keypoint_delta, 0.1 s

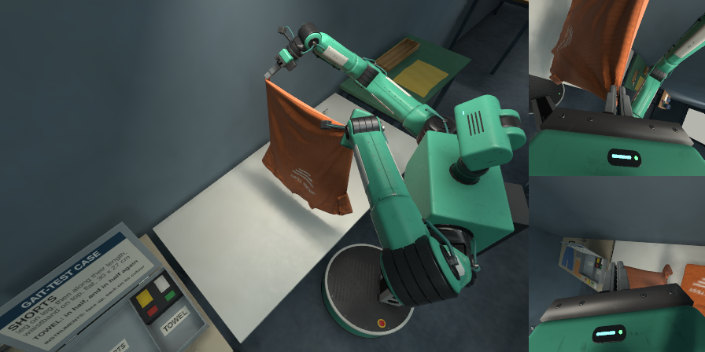R -14 699 960, -74 65 -16, 30 54 79, 3. L 249 689 650, 9 71 70, 36 -68 64, 4. Base. Camera 2240, -3 82 56, 100 4 0

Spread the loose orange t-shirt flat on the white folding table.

R500500500498497496501502504 L500500500498502497502496503 B500500500
